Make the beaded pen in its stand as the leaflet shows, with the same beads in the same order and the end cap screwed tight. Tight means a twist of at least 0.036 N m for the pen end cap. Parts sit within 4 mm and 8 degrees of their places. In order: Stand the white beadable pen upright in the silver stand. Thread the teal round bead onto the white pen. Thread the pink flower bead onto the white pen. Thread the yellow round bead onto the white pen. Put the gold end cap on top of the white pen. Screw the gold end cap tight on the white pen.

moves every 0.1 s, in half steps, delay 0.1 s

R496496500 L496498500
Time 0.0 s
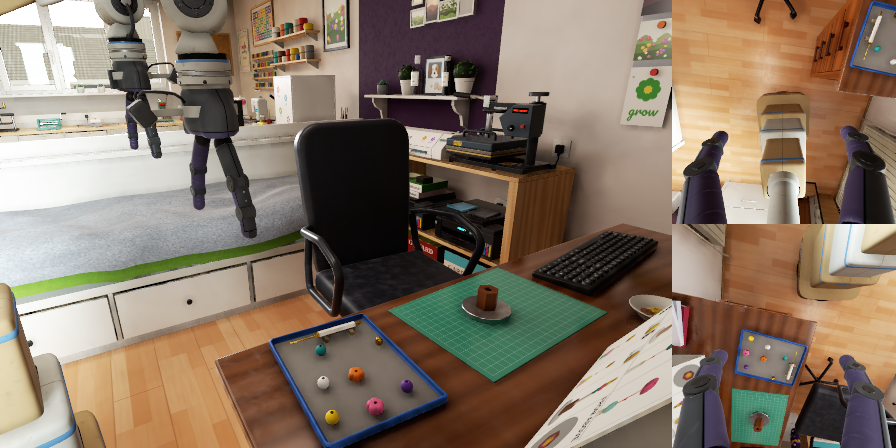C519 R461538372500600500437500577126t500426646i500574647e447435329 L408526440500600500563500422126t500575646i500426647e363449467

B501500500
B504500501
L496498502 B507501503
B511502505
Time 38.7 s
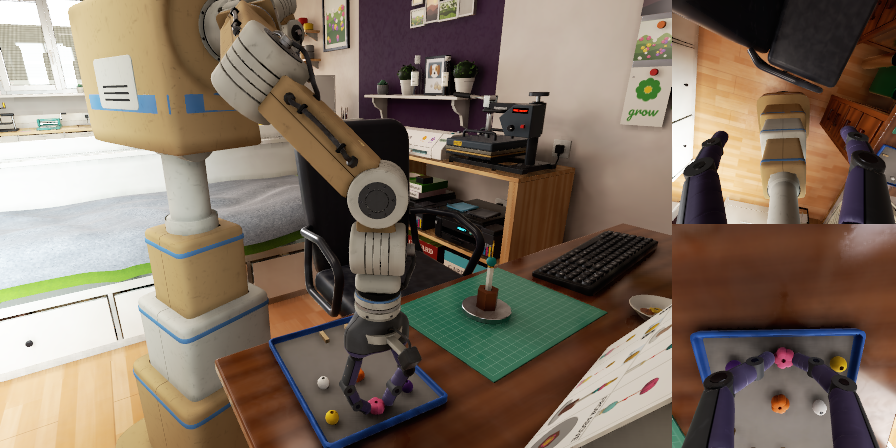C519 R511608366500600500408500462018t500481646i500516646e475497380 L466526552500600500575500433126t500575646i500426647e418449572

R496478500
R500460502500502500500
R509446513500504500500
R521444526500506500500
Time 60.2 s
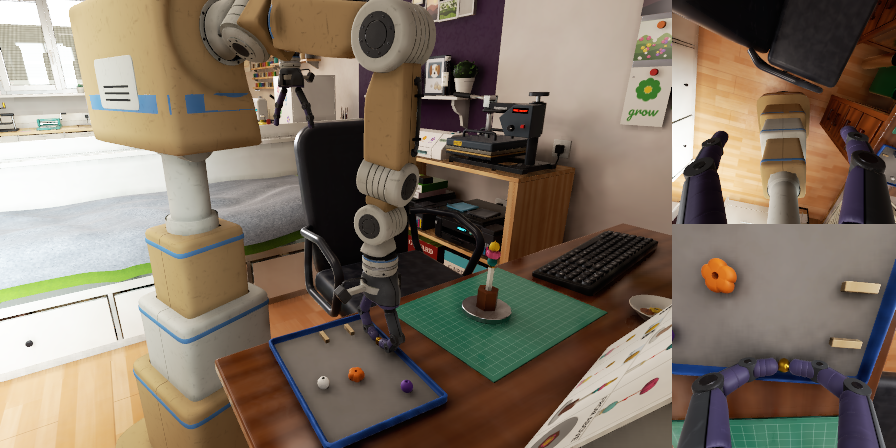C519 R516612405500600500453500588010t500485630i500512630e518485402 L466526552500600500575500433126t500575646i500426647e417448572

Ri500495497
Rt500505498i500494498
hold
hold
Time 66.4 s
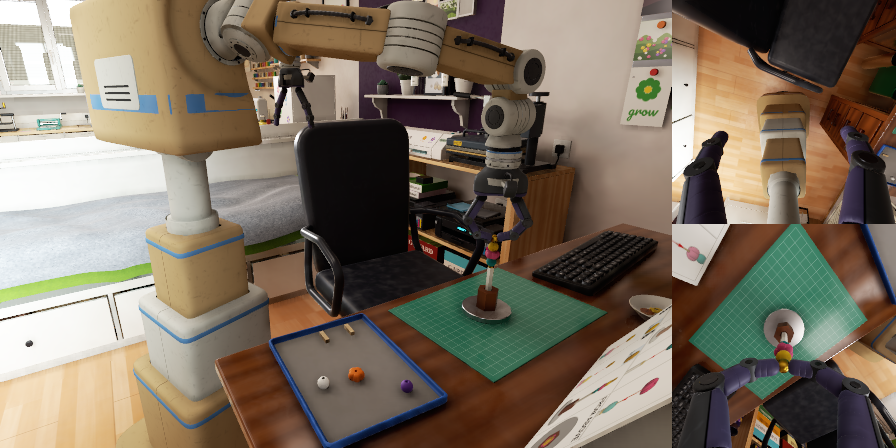C519 R573574431500600500409500541008t500487629i500511630e526485415 L467526552500600500575500433126t500575646i500426647e417448572

R494498501500616500500
R494498499500620500500
R496496500500618500500
R496498500500618500500
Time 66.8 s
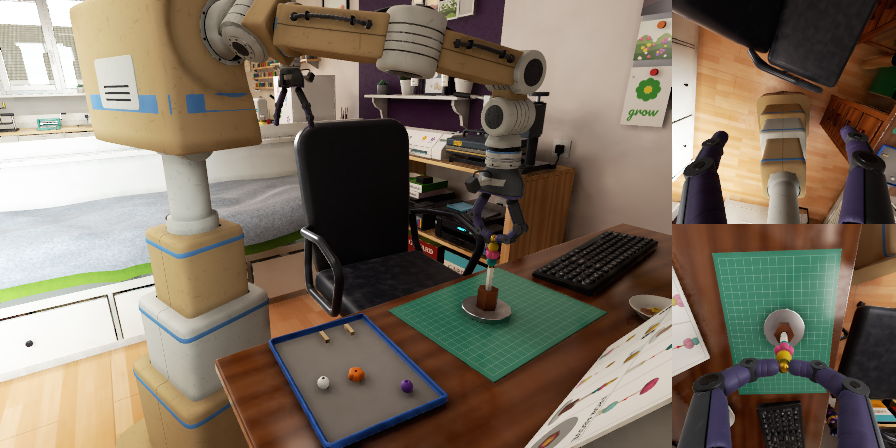C519 R573574431500600500471500596008t500487629i500511630e526487415 L467526552500600500575500433126t500575646i500426647e417448572

R494498499500618500500
R494498499500616500500
R494498501500620500500
R494498499500618500500
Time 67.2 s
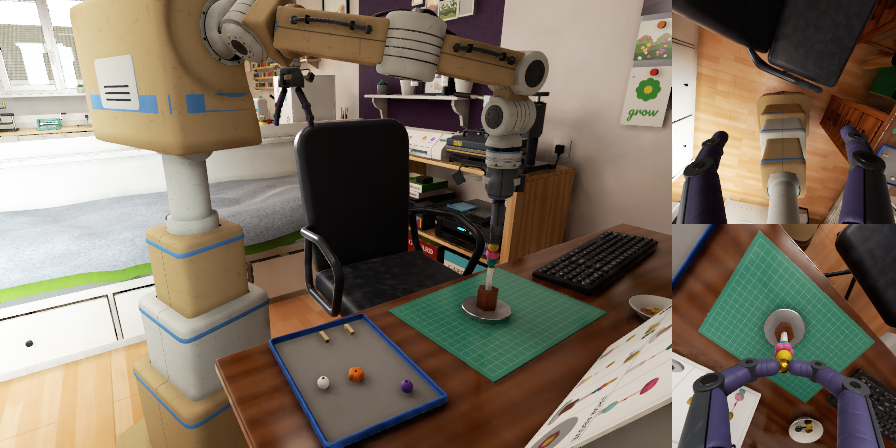C519 R573574431500600500553500585008t500487629i500511630e526488415 L467526552500600500575500433126t500575646i500426647e417448572

R496498500500618500500
R496498500500616498500
R494498499500618498500e504500502
R494498499500618500500
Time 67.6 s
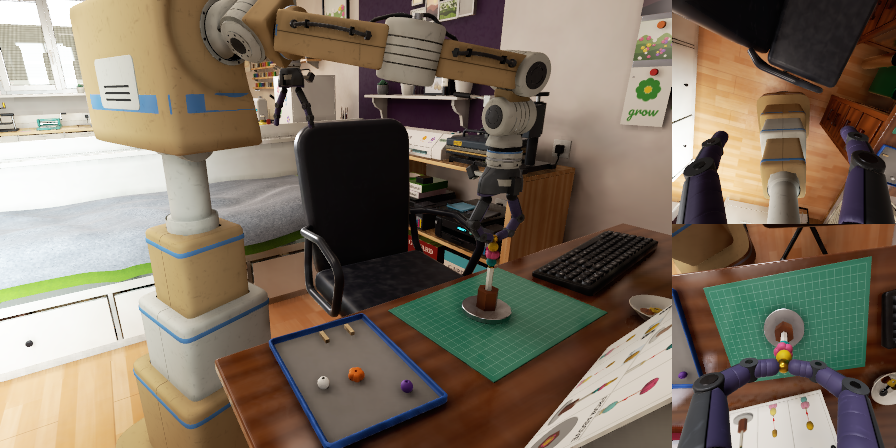C519 R573574431500600499599500515008t500487629i500512630e525489415 L467526552500600500575500433126t500575646i500426647e417448572

R496496500502616500500
R496498500500610498500
R494498499500602498500
R494498501500580500500
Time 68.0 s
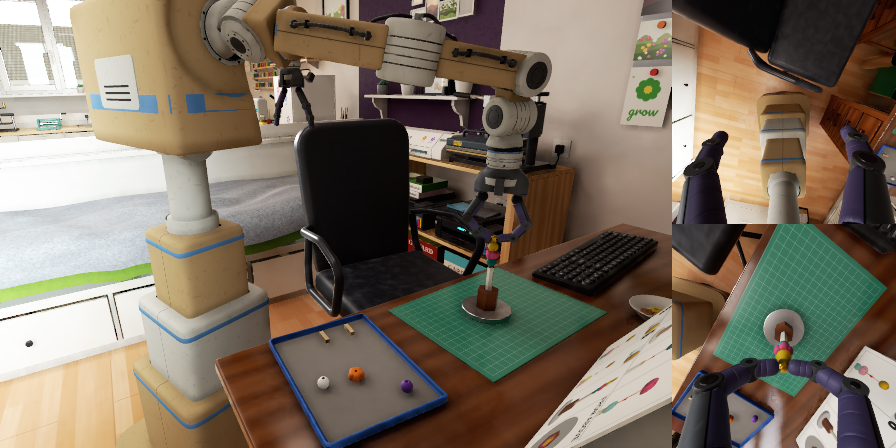C519 R573574431500600500580500440008t500487629i500512630e525489415 L467526552500600500575500433126t500575646i500426647e417448572

R496498502500554500500
R496498502500526500500
hold
hold
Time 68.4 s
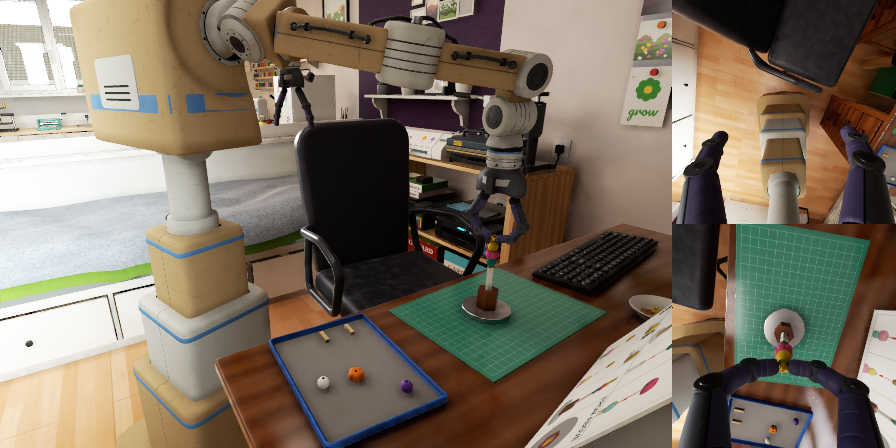C519 R573574431500600500562500422008t500487629i500512630e525490416 L467526552500600500575500433126t500575646i500426647e417448572

Rt500503499i500494497
Rt500501499i500498499
Rt500499500i500501500
Rt500497500i500503500
Rt500495501i500504500
R494496499
Rt500498500i500503500
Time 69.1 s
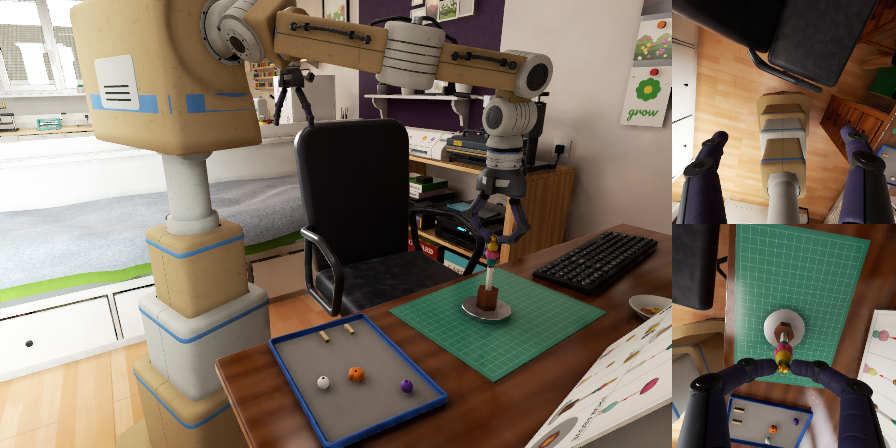C519 R573574431500600500563500422016t500482630i500515630e525490416 L467526552500600500575500433126t500575646i500426647e417448572

hold
Ri500502500
hold
R494496499500498500500t500499501
R494496499500480500500
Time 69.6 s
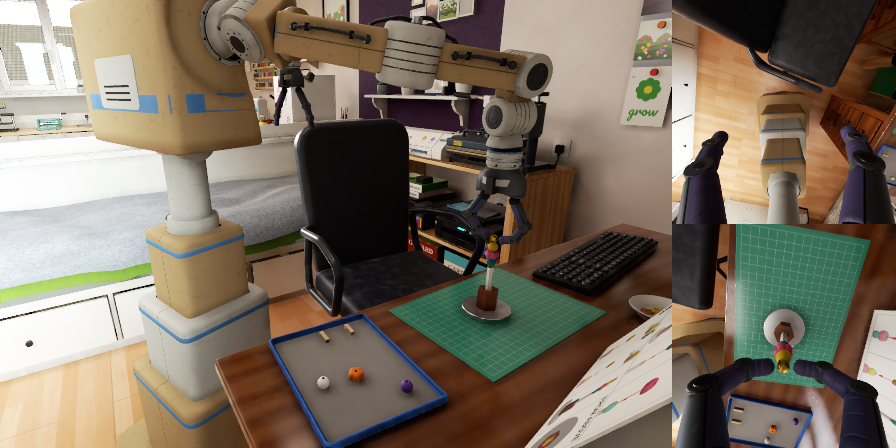C519 R573574431500600500563500423019t500482629i500518631e525490416 L467526552500600500575500433126t500575646i500426647e417448572

R494494499500458500500
R496492502500428498500
R496492502500402498500
R494492499500388500500
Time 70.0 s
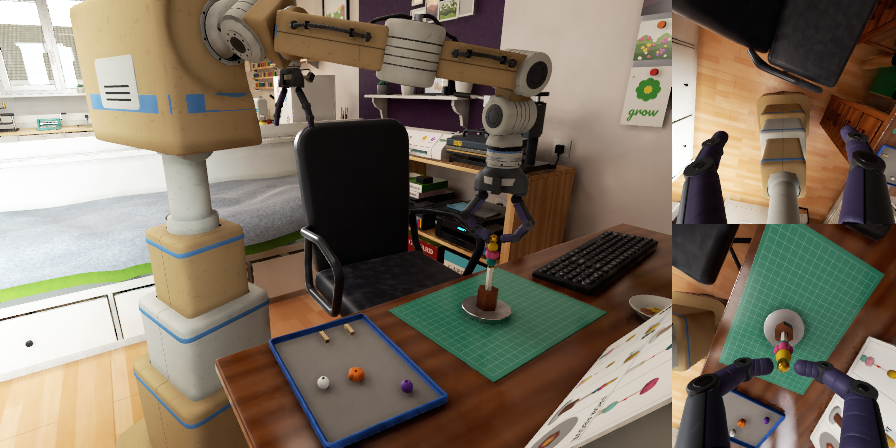C519 R573574431500600500592500461020t500481630i500518631e525489415 L467526552500600500575500433126t500575646i500426647e417448572

R494490499500380500500t500501500
R494492499500376500500t500503499i500496499
R494492499500376500500t500503500i500498500
R494494499500376500500t500502499i500496499
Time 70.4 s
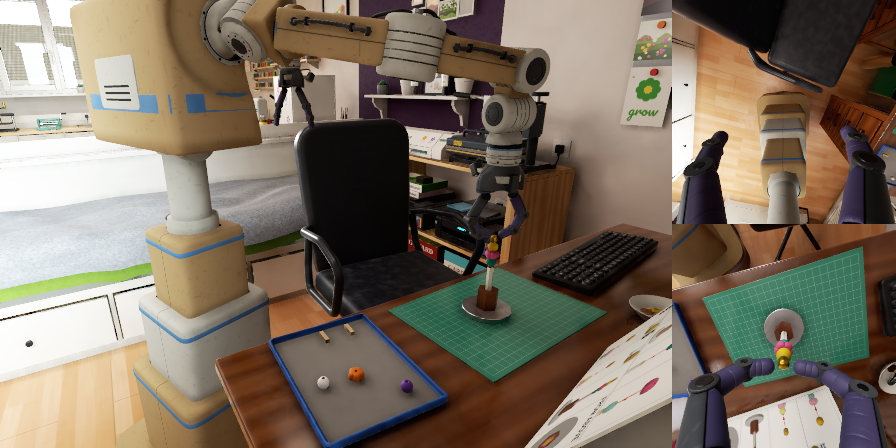C519 R573573431500600500589500546016t500483630i500516630e525487415 L467526552500600500575500433126t500575646i500426647e417448572

R496496502500376500500t500499500i500500501
R496496500500378500500t500501499i500497499
R496496500500378500500t500500501i500501501
R494496499500378500500
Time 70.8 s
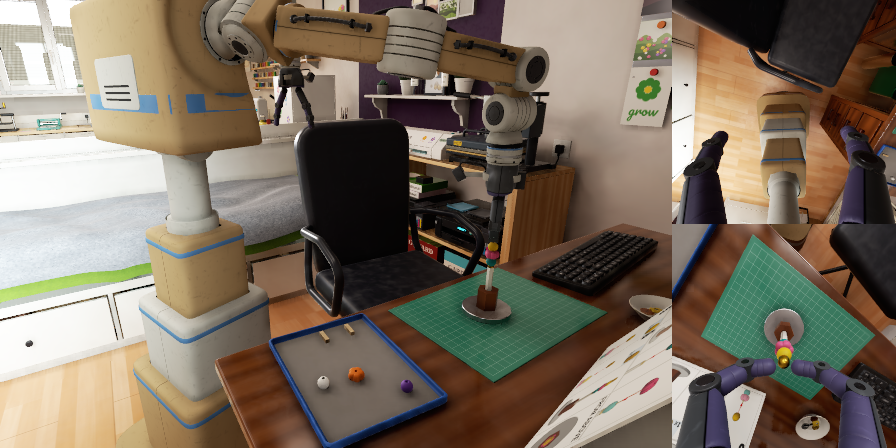C519 R573572431500600500521500598014t500484629i500514630e526487415 L467526552500600500575500433126t500575646i500426647e417448572

R494496501500376500500
R494496499500378500500
R496496500500378500500
R496496500500378500500
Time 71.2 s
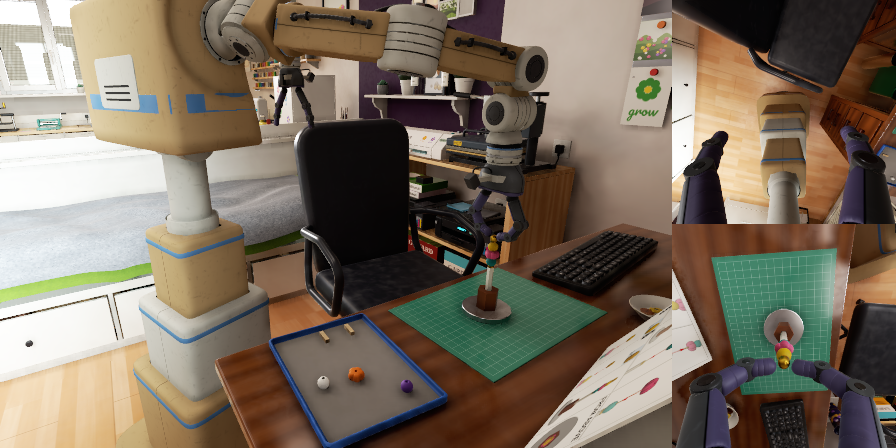C519 R573572431500600500429500570015t500484630i500516631e526486415 L467526552500600500575500433126t500575646i500426647e417448572

R496496500500376500500
R494496499500378498500
R494496499500378498500
R494496499500378500500e505492507
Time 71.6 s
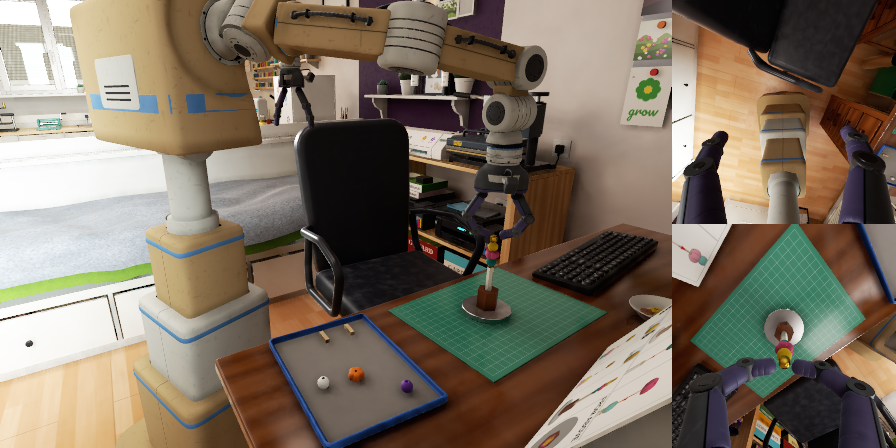C519 R573572431500600500400500500015t500484630i500516631e526485414 L467526552500600500575500433126t500575646i500426647e417448572

R496496502500378500500
R498496502500376500500
R496496500500378500500
R496496500500382500500
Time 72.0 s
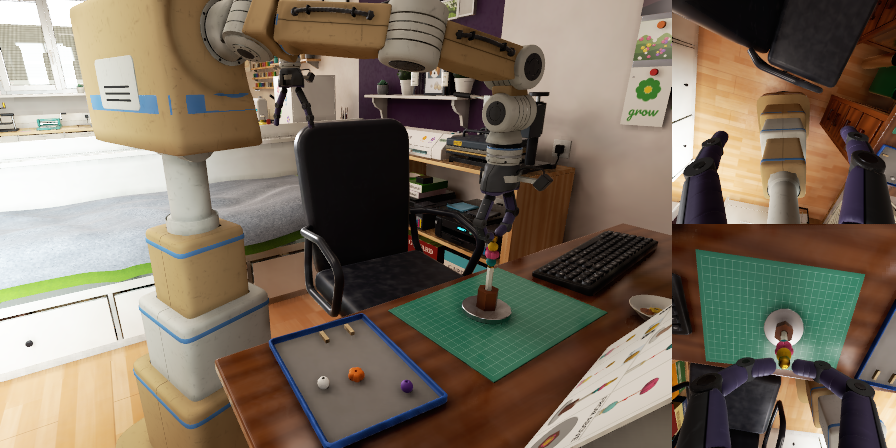C519 R573572431500600500436500423015t500484630i500516631e526483415 L467526552500600500575500433126t500575646i500426647e417448572

R496496500500392498500
R494496499500416500500
R494496499500444500500
R496496500500472500500
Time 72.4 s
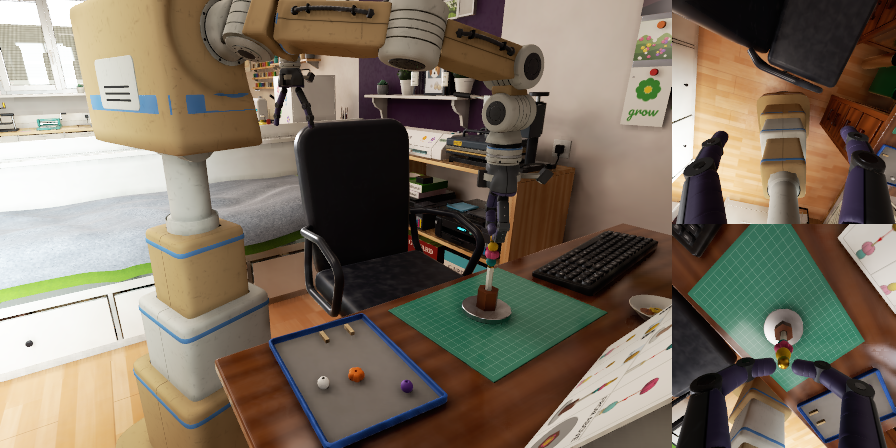C519 R573572431500600500493500400015t500484630i500516631e526483415 L467526552500600500575500433126t500575646i500426647e417448572

hold
hold
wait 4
R496498502
Rt500505500i500495500
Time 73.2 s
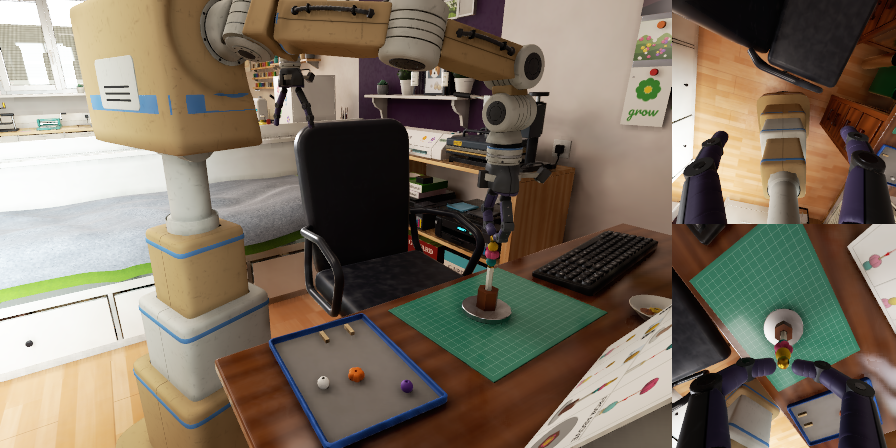C519 R573572431500600500497500400015t500484630i500516631e526483415 L467526552500600500575500433126t500575646i500426647e417448572

R496498502
Rt500505500i500494500
Rt500504500i500494500
Rt500501498i500496497
Rt500504496i500491494
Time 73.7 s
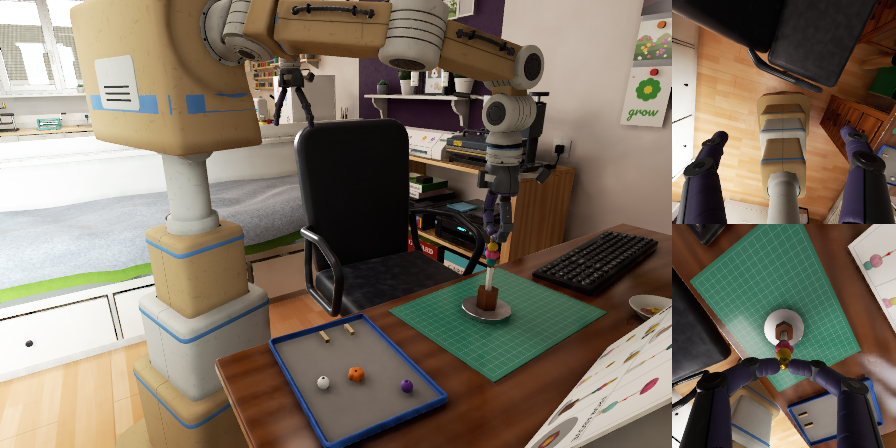C519 R573572431500600500497500400007t500488631i500512632e526483415 L466526552500600500575500433126t500575646i500426647e417448572

R496498500500502500500t500507494i500488491
R496496502500520500500t500507495i500489493
R496496502500542498500t500508495i500487493
R496496500500572498500
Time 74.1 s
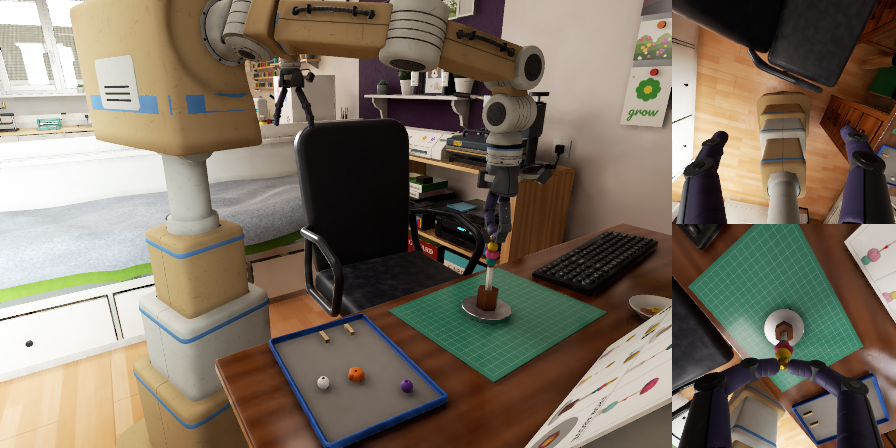C519 R573573431500600500483500402007t500488630i500511631e526483415 L467526552500600500575500433126t500575646i500426647e417448572

R496496498500598500500
R496496500500614500500
R496496502500620500500
R494496501500622500500
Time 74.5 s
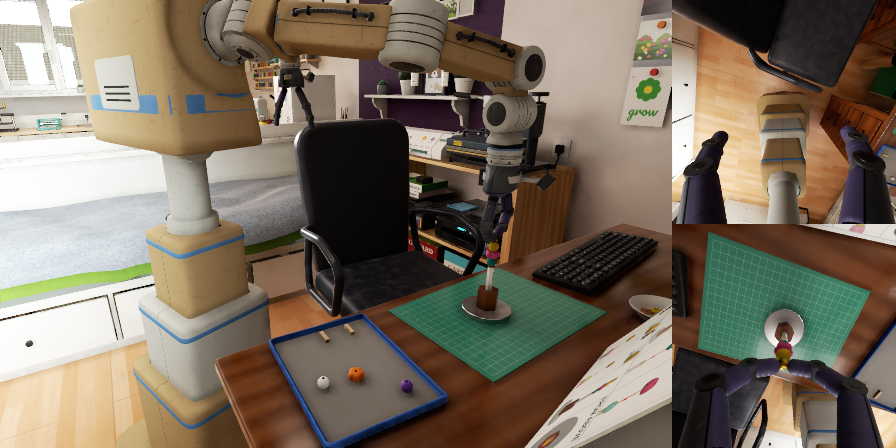C519 R574573431500600500419500442007t500487630i500511631e526484415 L467526552500600500575500433126t500575646i500426647e417448572

R494496499500624500500
R494496499500622500500
R496496500500624500500
R496496500500622500500
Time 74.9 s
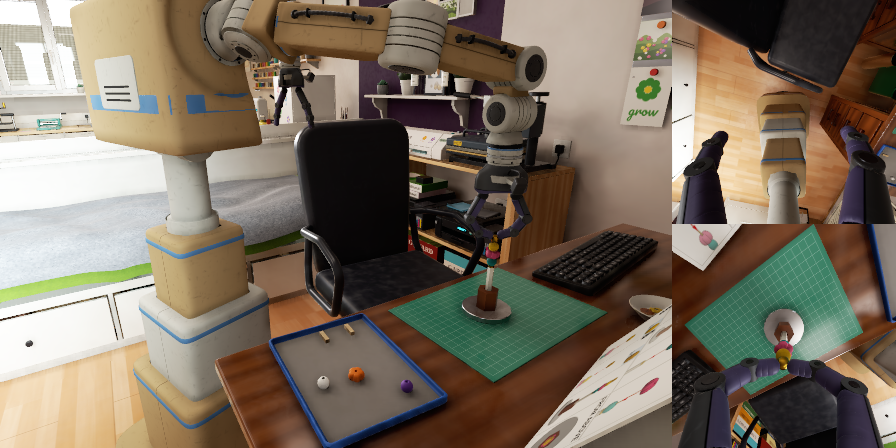C519 R573573431500600500407500538007t500487630i500511631e526485415 L467526552500600500575500433126t500575646i500426647e417448572

R494496499500620500500
R494496499498622500500
R496498500498622500500
R496498502500620500500
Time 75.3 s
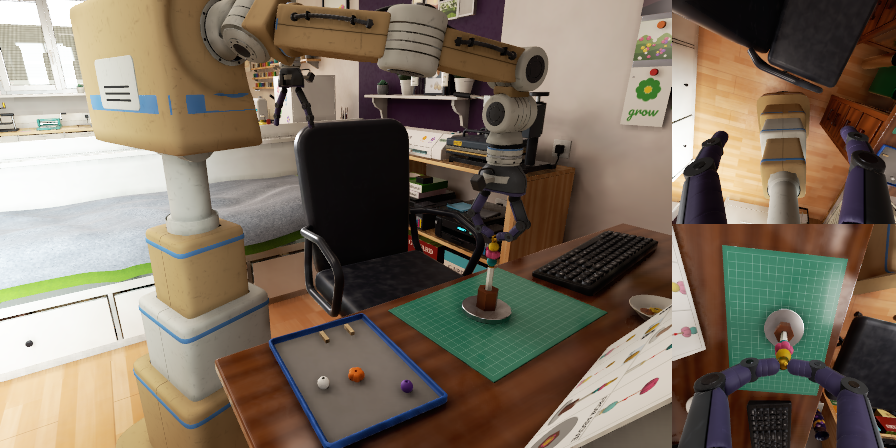C519 R573573431500600500460500592007t500487630i500511631e526486415 L467526552500600500575500433126t500575646i500426647e417448572

R494496499500622500500
R494496499500624498500
R494496499500624498500
R494496499500622500500e505502509
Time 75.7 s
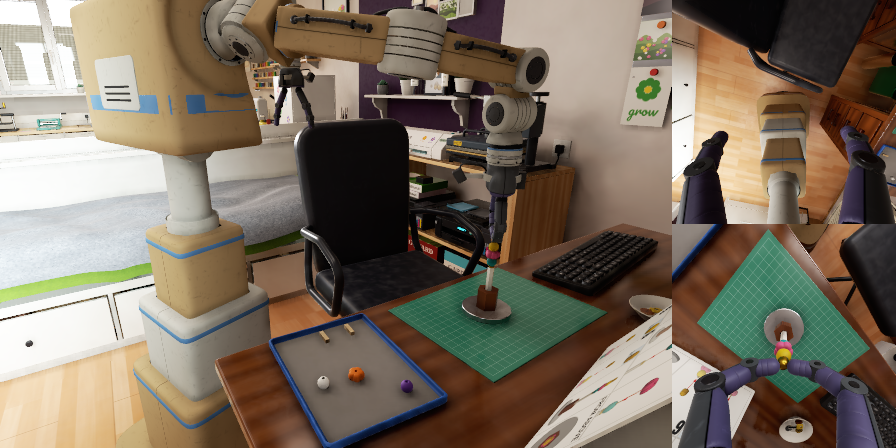C519 R573573431500600500546500589007t500487630i500511631e526487415 L467526552500600500575500433126t500575646i500426647e417448572

R496496500500622500500
R496496502500620500500
R494496499500624500500
R494496499500624500500
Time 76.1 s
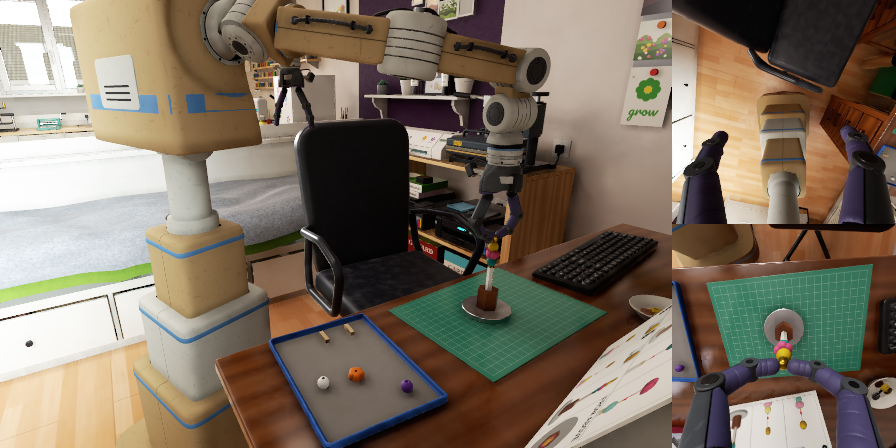C519 R573573431500600500598501520007t500487630i500511631e526488416 L467526552500600500575500433126t500575646i500426647e417448572

R494496499500620500500e500500504
R494496499500618498500
R496496500500608498500
R494496499500584500500
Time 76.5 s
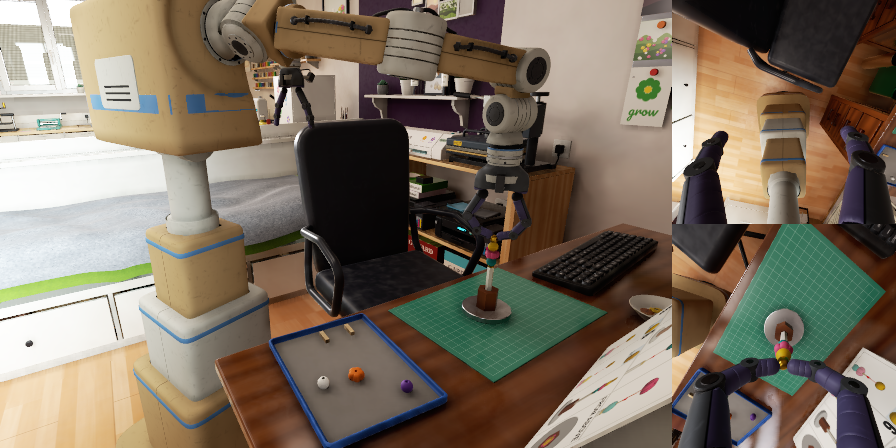C519 R574573431500600500576500435007t500487630i500511631e525488415 L467526552500600500575500433126t500575646i500426647e417448572

R494496501500556500500
R494496501500528500500
hold
hold
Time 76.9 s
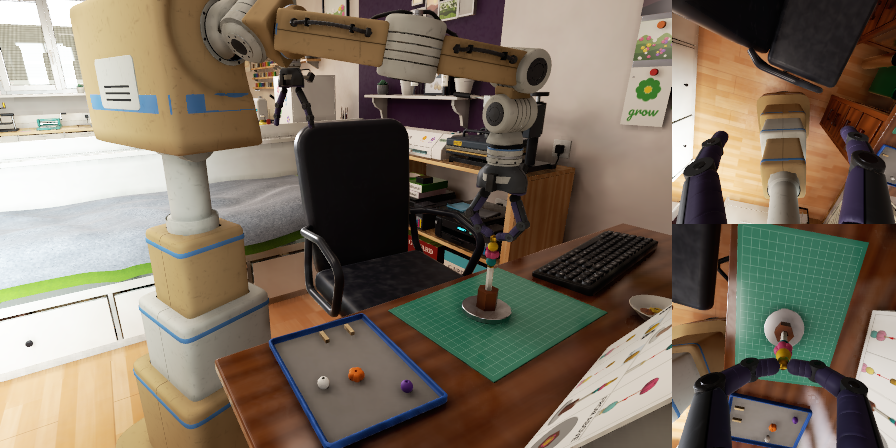C519 R573573431500600500563500422007t500487630i500511631e526488415 L467526552500600500575500433126t500575646i500426647e417448572

Rt500506496i500490494
Rt500502499i500497498
Rt500499500i500501500
Rt500497500i500503500
Rt500495500i500504500
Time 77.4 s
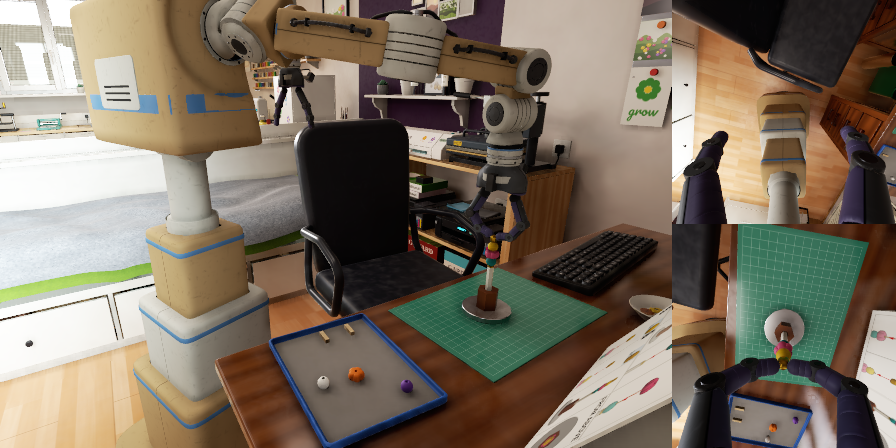C519 R573573431500600500563500422008t500487630i500512631e526488415 L467526552500600500575500433126t500575646i500426647e417448572

hold
Rt500499500i500503500
hold
R496498500500498500500
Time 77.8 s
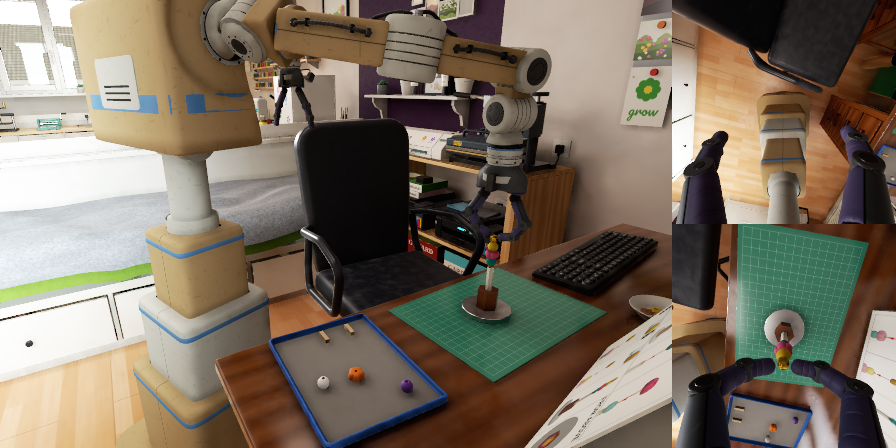C519 R573573431500600500563500422016t500483630i500516631e526488415 L467526552500600500575500433126t500575646i500426647e417448572

R494498499500480500500
R494496499500458500500
R494496499500428498500
R494496499500402498500
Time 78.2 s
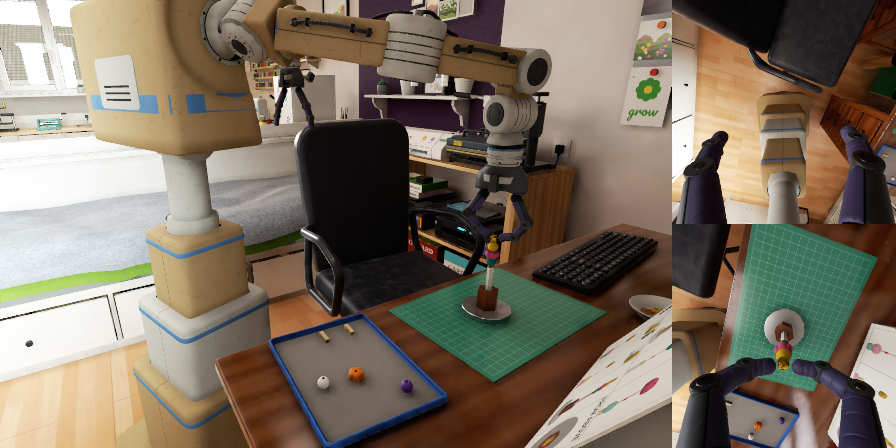C519 R573573431500600500583500445016t500484630i500516631e526488415 L467526552500600500575500433126t500575646i500426647e417448572

R494496499500388500500
R496494500500380500500
R496496502500376500500
R496496500500378500500
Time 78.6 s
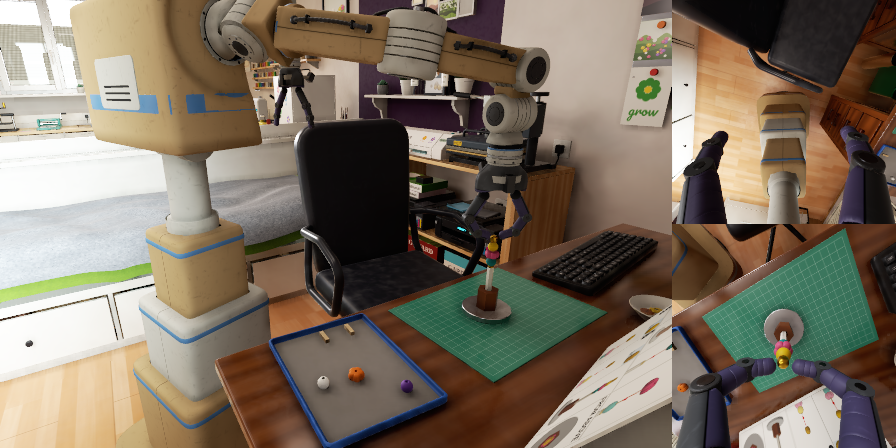C519 R573573431500600500597500525016t500484630i500516631e526487415 L467526552500600500575500433126t500575646i500426647e417448572

R494496499500376500500
R494496499500378500500
R494496501500380500500
R496496500500378500500
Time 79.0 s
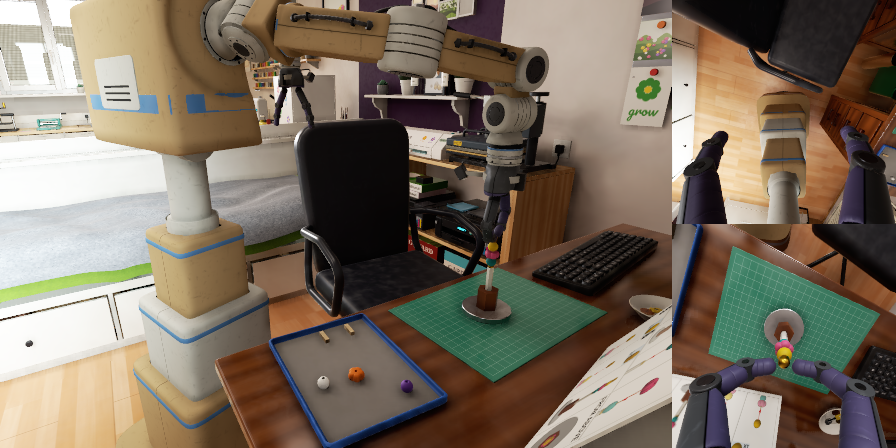C519 R573573431500600500541500591016t500484630i500516631e526486415 L467526552500600500575500433126t500575646i500426647e417448572

R496496500500378500500
R494496499500378500500
R494496501500376500500
R496496500500376500500
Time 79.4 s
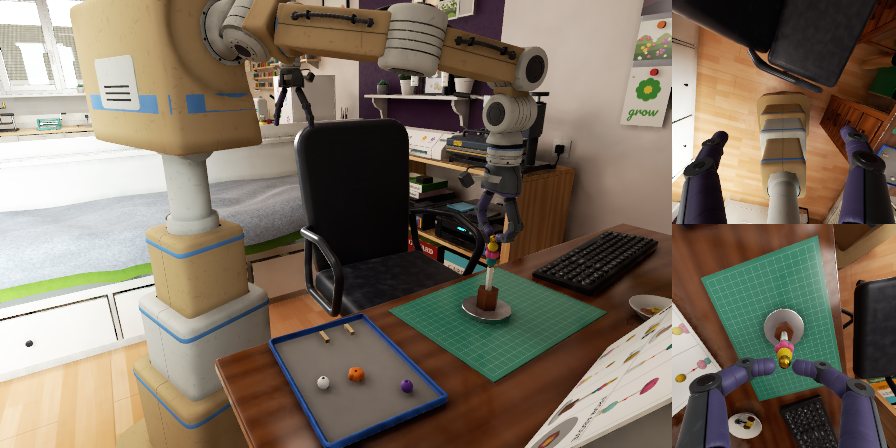C519 R573573431500600500455500589016t500484630i500516631e526485415 L467526552500600500575500433126t500575646i500426647e417448572

R496496500500380498500
R494496499500378498500
R494496499500378500500
R496496502500378500500
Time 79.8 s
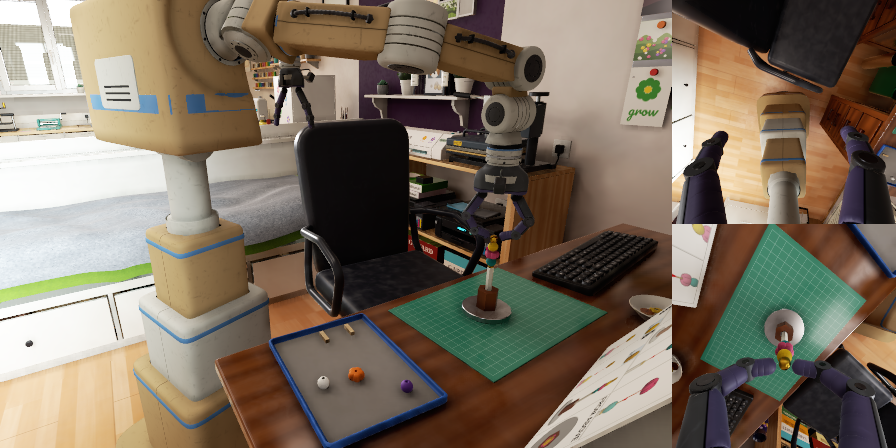C519 R573573431500600500403500522016t500484630i500516631e526484415 L467526552500600500575500433126t500575646i500426647e417448572

R496498502500376500500
R496496500500378500500
R496496500500376500500
R494496499500380500500
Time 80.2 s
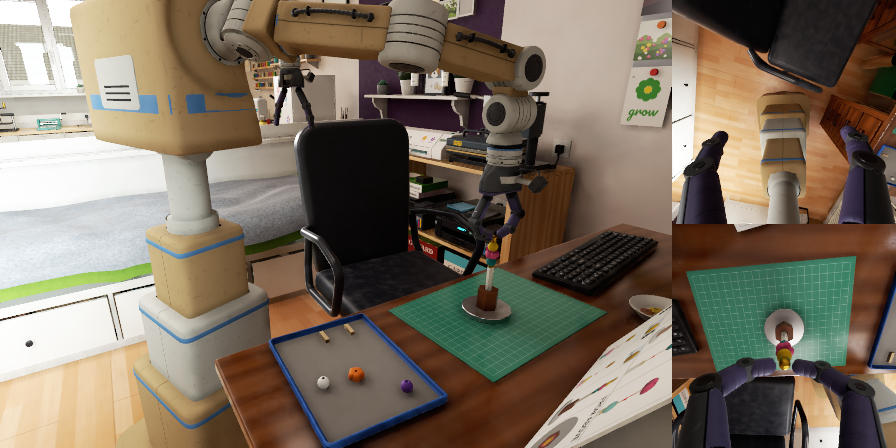C519 R573573431500600500422500437016t500484630i500516631e526484415 L467526552500600500575500433126t500575646i500426647e417448572

R496496502500384500500
R496496500500394500500
R496496500500418500500
R496496500500444500500
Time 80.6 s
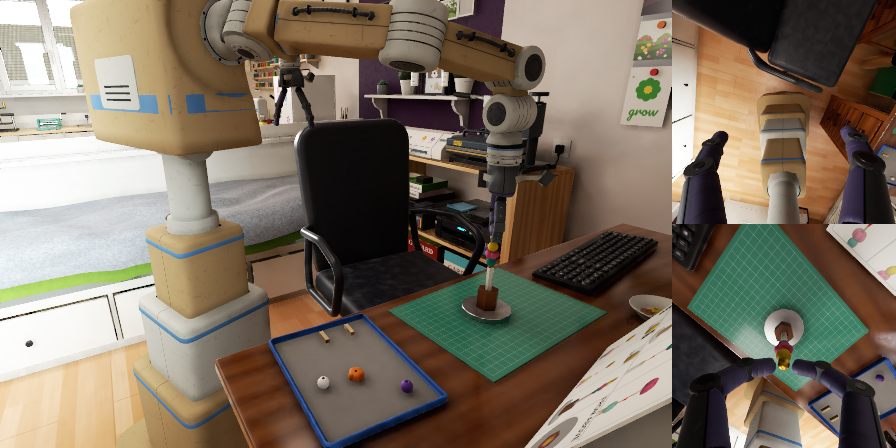C519 R573573431500600500485500401016t500484630i500516631e526483415 L467526552500600500575500433126t500575646i500426647e417448572

R496496500502472498500
hold
R494496499500500500500
hold
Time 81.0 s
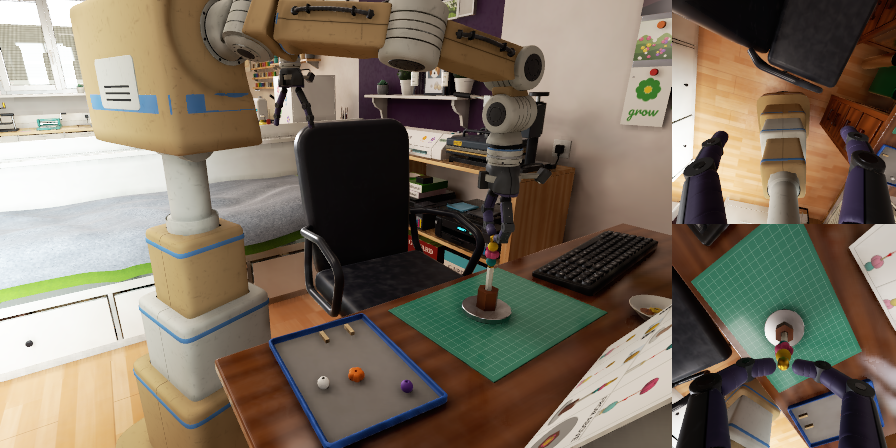C519 R573573431500600500497500400016t500484630i500516631e526483415 L467526552500600500575500433126t500575646i500426647e417448572

hold
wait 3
R496496502
R498496502t500506500i500494500
hold
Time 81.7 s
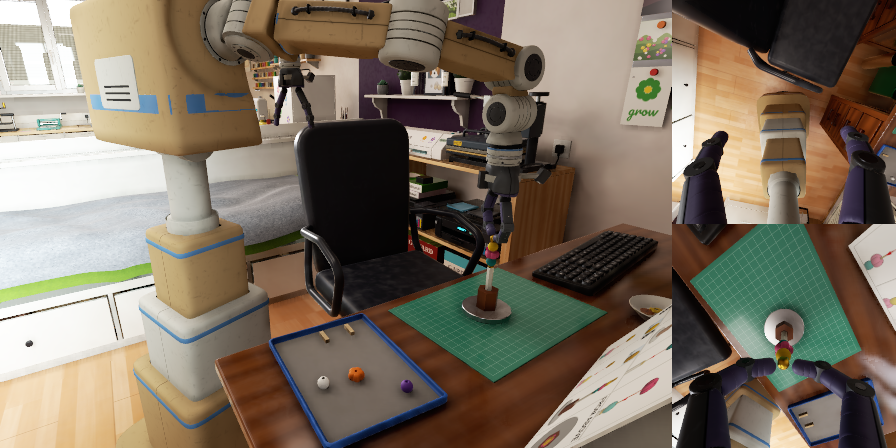C519 R573573431500600500497500400014t500485630i500515631e526483415 L467526552500600500575500433126t500575646i500426647e417448572

Ri500494499
hold
Rt500501498i500495497
Rt500504496i500490494
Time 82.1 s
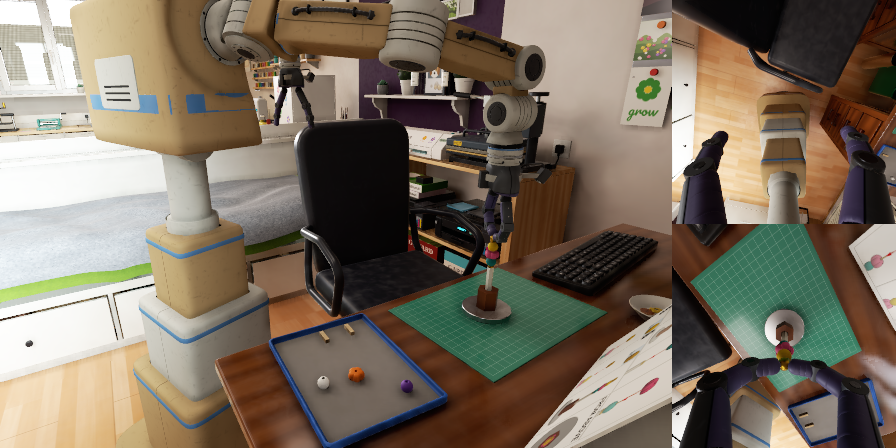C519 R574573431500600500497500400007t500488631i500512631e526483415 L467526552500600500575500433126t500575646i500426647e417448572

R496496500500502500500t500507495i500487492
R496496500500520500500i500488493
R494496501500542498500t500508495
R494496499500572498500e504498502
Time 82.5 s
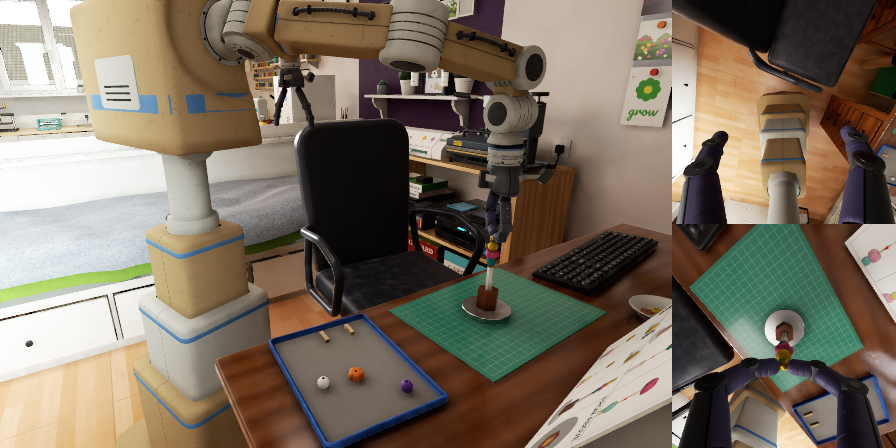C519 R574573431500600500483500402007t500488630i500511631e526483415 L467526552500600500575500433126t500575646i500426647e417448572

R496496500500598500500
R496496500500616500500
R494498499500622500500
R494496499500624500500
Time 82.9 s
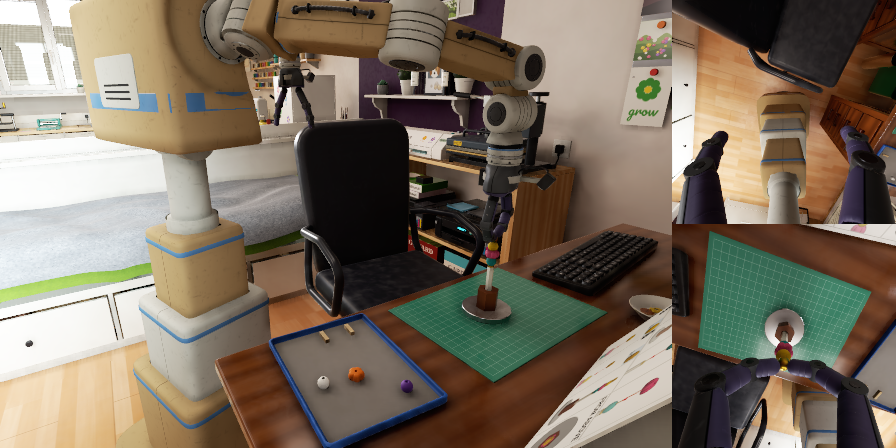C519 R573573431500600500412500452007t500488630i500511631e526483415 L467526552500600500575500433126t500575646i500426647e417448572

R496496500500624500500
R496496500500622500500
R496496500500624500500
R494496499500622500500
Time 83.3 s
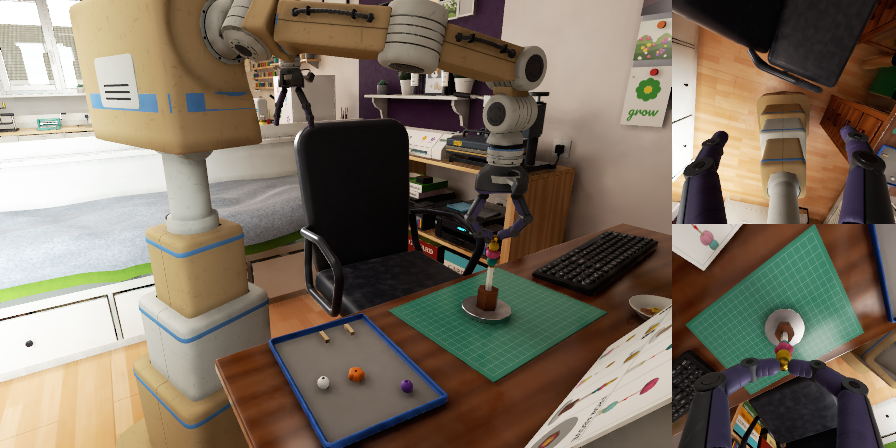C519 R574573431500600500404500527007t500488630i500511631e526484415 L467526552500600500575500433126t500575646i500426647e417448572

R494496501500622500500
R496496500500624500500
R496496500500624500500
R494496499500624500500
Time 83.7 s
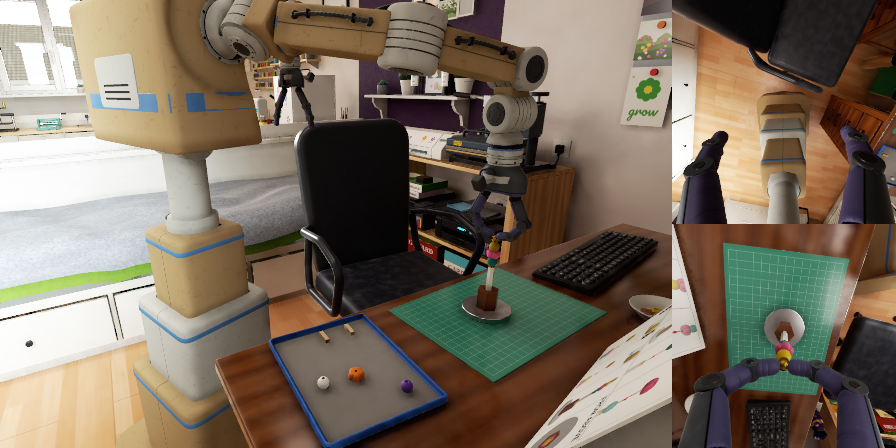C519 R574573431500600500470500595007t500488630i500511631e526486415 L467526552500600500575500433126t500575646i500426647e417448572

R494496499500624500500e502502504
R496496500500624500500
R496496500500622500500
R494496499500622500500
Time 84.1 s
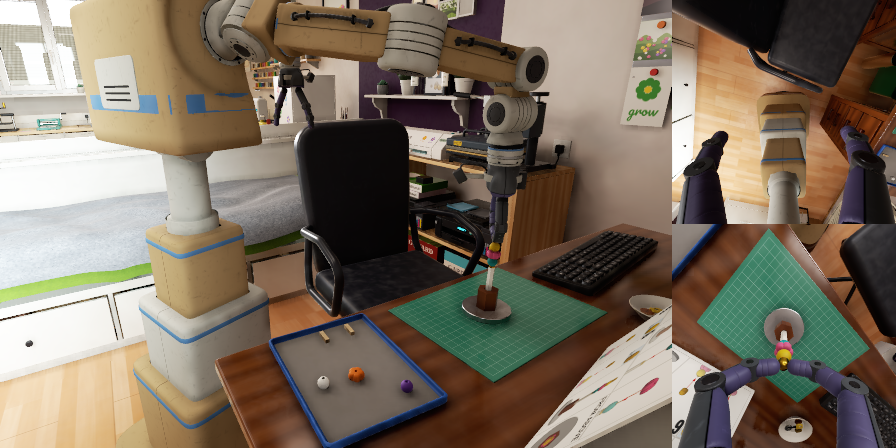C519 R574573431500600500546500589007t500488630i500511631e526486415 L467526552500600500575500433126t500575646i500426647e417448572

R494496499500624500500
R494496501500622500500
R494496501500622500500
R496498500500620500500
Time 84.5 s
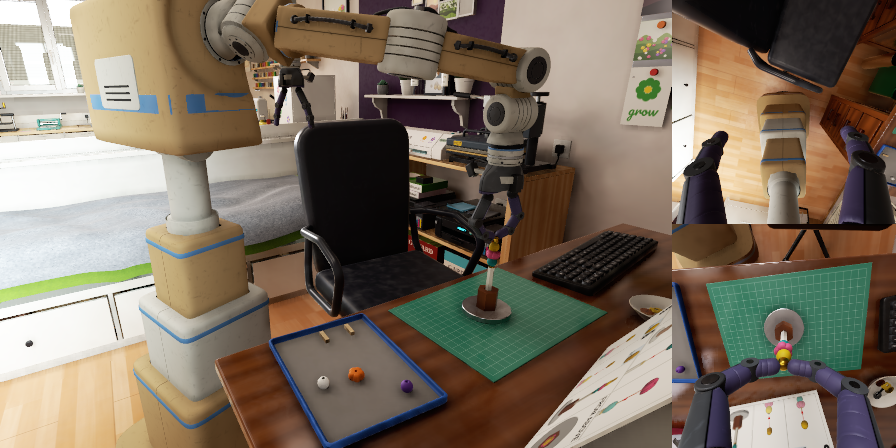C519 R573573431499600500598501520007t500488630i500511631e526487416 L467526552500600500575500433126t500575646i500426647e417448572

R496498500500620500500
R494496499500614500500
R494496499498606498500
R494496499498584498500
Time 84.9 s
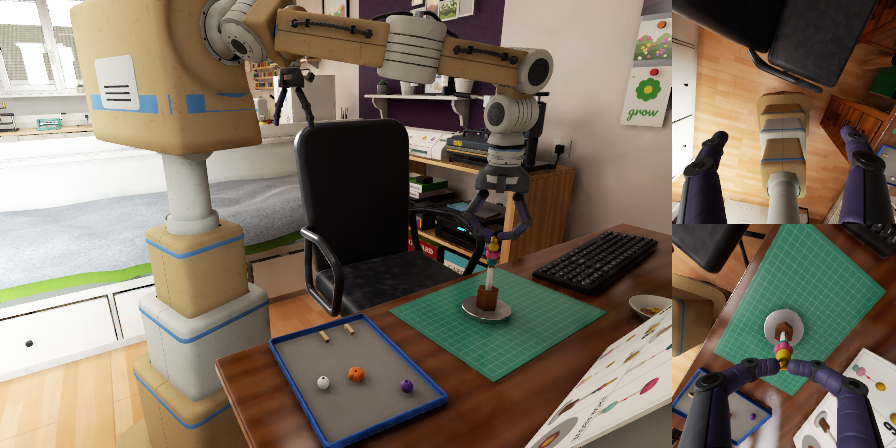C519 R574573431500600500580500440007t500488630i500511631e526489416 L467526552500600500575500433126t500575646i500426647e417448572

R494496499500554500500
R496496500500528500500
hold
R494496501
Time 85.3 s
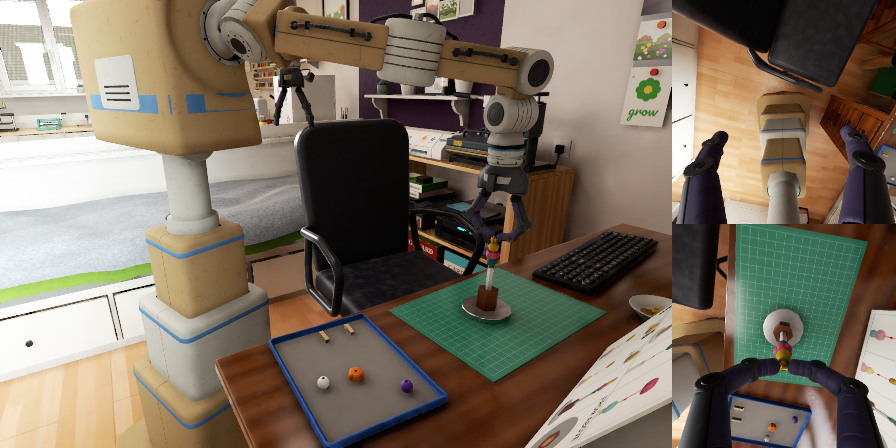C519 R574573431500600500562500422007t500488630i500511631e526489416 L467526552500600500575500433126t500575646i500426647e417448572

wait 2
Rt500506497i500490495
Rt500502499i500497499
Rt500499500i500501500
Rt500497500i500503500
Rt500496500i500504500
hold
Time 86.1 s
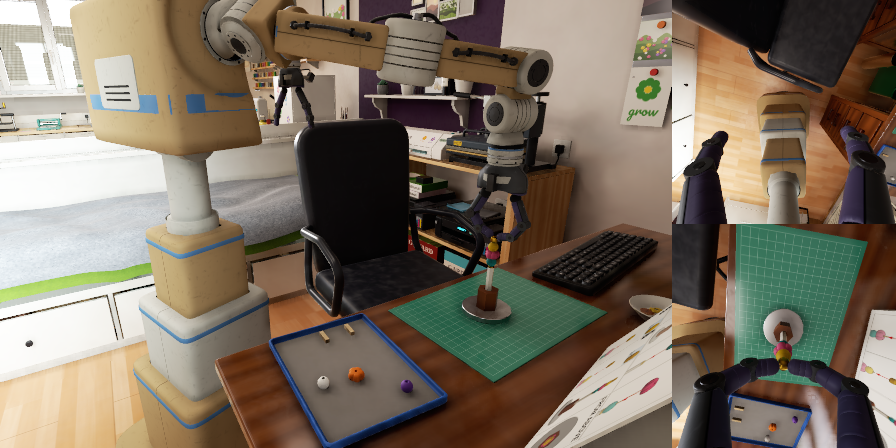C519 R574573431500600500563500422010t500486630i500513631e526489416 L467526552500600500575500433126t500575646i500426647e417448572

hold
hold
R494496499500498500500
R494496499500480500500
R494496499502458500500
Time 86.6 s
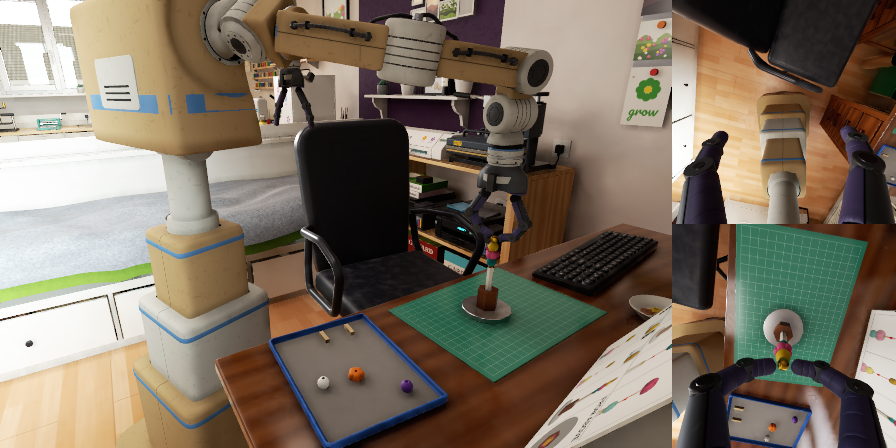C519 R574573431499600500564500424015t500484630i500515631e526489416 L467526552500600500575500433126t500575646i500426647e417448572

R496496500502428498500i500500499
R496496500500402498500
R494496499500386500500
R494496499500380500500
